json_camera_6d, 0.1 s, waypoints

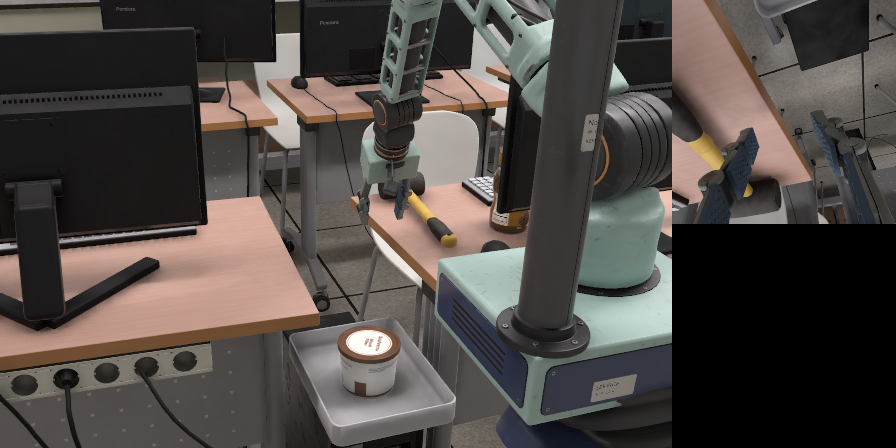R 92 -25 1459, -4 62 78, -97 16 -18, 60. Camera 1339, 1 -91 -40
{"arm": {"position": [0.092, -0.025, 1.459], "rotation": [0.237, 0.769, -0.593, -0.971, 0.161, -0.179], "gripper": 0.060}}

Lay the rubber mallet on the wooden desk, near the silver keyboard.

{"arm": {"position": [0.129, -0.071, 1.513], "rotation": [0.231, 0.725, -0.648, -0.969, 0.116, -0.216], "gripper": 0.060}}
